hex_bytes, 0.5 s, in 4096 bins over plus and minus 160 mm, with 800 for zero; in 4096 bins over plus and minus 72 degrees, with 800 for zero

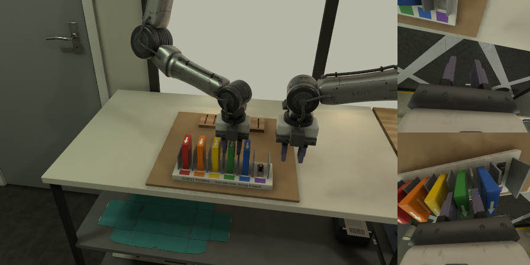R 93 582 820, 0 100 0, 98 0 -17, 31. L 236 518 697, 0 100 0, 98 0 -17, 32. Base. Camera 692, -1 54 84, 100 1 0

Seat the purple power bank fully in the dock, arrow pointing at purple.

97E77D5D580180180E9C5800800800800800800AA0800800800
